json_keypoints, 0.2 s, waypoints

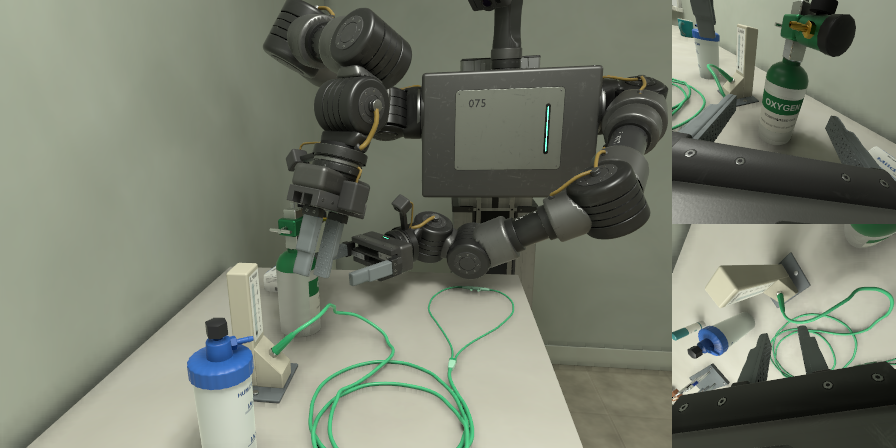R 684 -291 1005, 31 -22 -93, -86 36 -37, 34. L 503 -302 936, 70 -71 -5, -71 -70 -1, 110. Camera 1290 -132 1229, -94 -20 -26, -19 98 -4
{"right": {"points": [647.5, -265.0, 1115.8, 707.3, -300.6, 1014.5, 661.3, -281.1, 994.7]}, "left": {"points": [418.2, -216.6, 942.4, 456.5, -347.4, 935.4, 548.8, -255.9, 937.2]}}

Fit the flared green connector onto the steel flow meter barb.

{"right": {"points": [648.1, -264.6, 1116.4, 707.8, -300.3, 1015.0, 661.8, -280.7, 995.3]}, "left": {"points": [408.7, -207.3, 942.2, 447.3, -338.1, 935.5, 539.4, -246.4, 937.3]}}
